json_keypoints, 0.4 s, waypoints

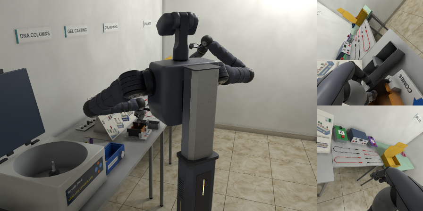R 480 -377 392, 0 0 -100, 100 0 0, 96, tips 15 -12 123, 21 106 124, 4 106 125, -13 107 122, -28 104 102. L 531 -1 63, 25 14 -96, -77 63 -12, 0, tips 15 -35 124, 16 -55 126, 7 -45 62, -10 -43 56, -22 -42 51. Base. Camera -952 634 750, 84 -44 -33, -46 -89 0
{"right": {"points": [480.5, -376.6, 512.0, 422.4, -376.6, 392.0, 538.4, -376.5, 391.9], "thumb": [14.9, -12.1, 123.1], "index": [21.1, 105.7, 124.2], "middle": [4.0, 106.3, 125.3], "ring": [-12.5, 106.7, 121.6], "little": [-28.1, 104.4, 102.2]}, "left": {"points": [500.1, -17.7, 177.8, 522.9, 4.8, 61.7, 538.5, -7.8, 64.1], "thumb": [15.1, -35.3, 124.4], "index": [16.3, -55.4, 125.7], "middle": [6.6, -45.4, 62.4], "ring": [-10.5, -42.8, 55.9], "little": [-22.0, -41.7, 50.6]}, "base": [0.0, 0.0, 0.000]}

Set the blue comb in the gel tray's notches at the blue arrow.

{"right": {"points": [480.4, -376.7, 511.6, 422.4, -376.7, 391.6, 538.4, -376.6, 391.6], "thumb": [14.9, -12.0, 123.1]}, "left": {"points": [500.1, -6.6, 202.7, 518.4, 19.8, 86.0, 543.4, -0.4, 89.8], "thumb": [15.0, -27.2, 124.4], "index": [15.3, -65.8, 125.7], "middle": [6.7, -42.7, 69.6], "ring": [-10.5, -41.0, 61.9], "little": [-21.6, -40.0, 55.1]}, "base": [0.2, 0.0, 0.000]}
